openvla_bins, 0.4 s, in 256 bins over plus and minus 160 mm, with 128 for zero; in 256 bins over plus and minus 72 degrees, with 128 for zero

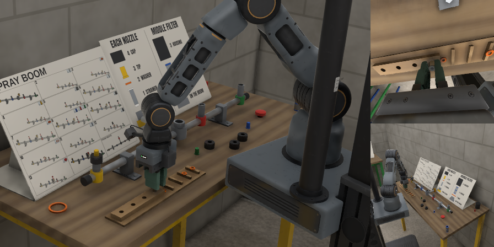R -73 142 1522, -5 91 41, 58 -31 75, 14. Base. Camera 798, 5 -91 -41

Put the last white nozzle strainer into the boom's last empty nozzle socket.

128 118 123 128 128 128 27 128 128 128
